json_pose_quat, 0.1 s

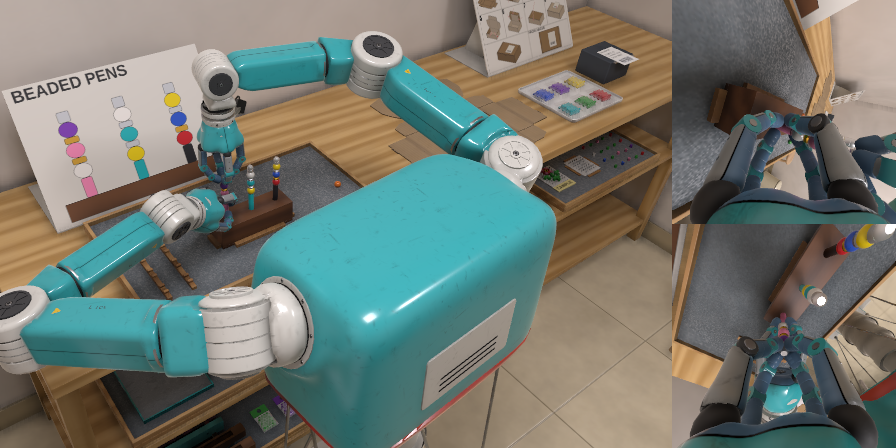R 466 37 179, 0 -1 -100, -97 25 0, 7, tips 0 -10 122, 10 0 123, 0 11 123, -11 0 123. L 467 41 103, 40 -75 -53, 81 2 59, 11, tips 0 10 123, 9 0 123, 0 -15 123, -17 0 123. Base. Camera -418 564 930, 56 -52 -65, -65 -76 6
{"right": {"position": [0.466, 0.037, 0.179], "rotation": [0.004, 0.613, -0.790, 0.004], "gripper": 0.007, "thumb": [0.000, -0.010, 0.122], "index": [0.010, 0.000, 0.123], "middle": [0.000, 0.011, 0.123], "ring": [-0.011, 0.000, 0.123]}, "left": {"position": [0.467, 0.041, 0.103], "rotation": [0.481, 0.696, 0.528, -0.075], "gripper": 0.011, "thumb": [0.000, 0.010, 0.123], "index": [0.009, 0.000, 0.123], "middle": [0.000, -0.015, 0.123], "ring": [-0.017, 0.000, 0.123]}, "base": [0.000, 0.000, 0.000]}

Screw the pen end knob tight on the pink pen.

{"right": {"position": [0.466, 0.036, 0.180], "rotation": [0.002, 0.416, -0.909, 0.006], "gripper": 0.000, "thumb": [0.000, -0.003, 0.118], "index": [-0.001, 0.000, 0.116], "middle": [0.000, 0.000, 0.116], "ring": [0.002, 0.000, 0.116]}, "left": {"rotation": [0.482, 0.696, 0.527, -0.075], "gripper": 0.000, "thumb": [0.001, 0.003, 0.120], "index": [0.002, -0.002, 0.119], "middle": [0.003, -0.003, 0.117], "ring": [-0.009, -0.004, 0.119]}}
